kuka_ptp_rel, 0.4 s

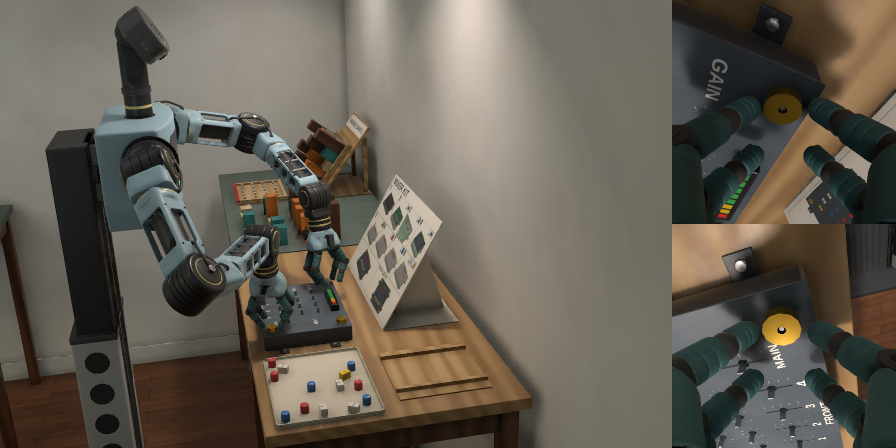R joints 19 55 -58 130 -135 78 80, 305 -141 64, 5 18 -98, -96 27 0, 30, tips 19 -23 131, 19 23 131, -19 23 131, -19 -22 131. L joints 77 27 -107 89 78 -56 -90, 475 53 64, 8 -18 -98, 92 40 0, 29, tips 18 23 131, 19 -23 131, -19 -22 131, -19 22 131. Torso joints 831. Base. Camera 181 -1826 902, 16 93 -34, 98 -18 -4

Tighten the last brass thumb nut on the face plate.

R: PTP_REL {A1 10.19, A2 -1.39, A3 -7.62, A4 -4.32, A5 10.97, A6 4.93, A7 -50.45}
R: GRIP(30.1)
R: SET_ring({ring_x 0.0, ring_y -0.9, ring_z 0.2})
L: PTP_REL {A1 -2.31, A2 -2.12, A3 2.40, A4 0.67, A5 -11.25, A6 -8.95, A7 56.98}
L: GRIP(29.1)
